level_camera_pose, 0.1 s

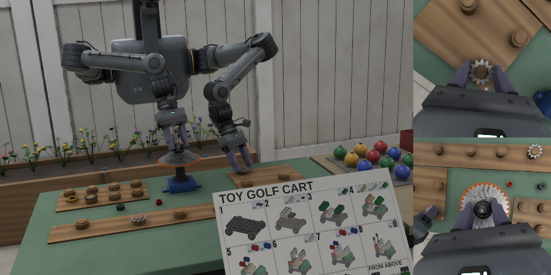R -120 430 1406, 22 88 -43, -89 0 -46, 42. L 95 550 1504, 32 88 -35, -74 0 -68, 54. Base. Camera 581, -2 28 96, 100 6 0
R470607602522588457411500454042 L524637626532588465426500432054 B500500500

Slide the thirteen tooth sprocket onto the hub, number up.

R470607601522588457411500454032 L524637626532588465426500432015
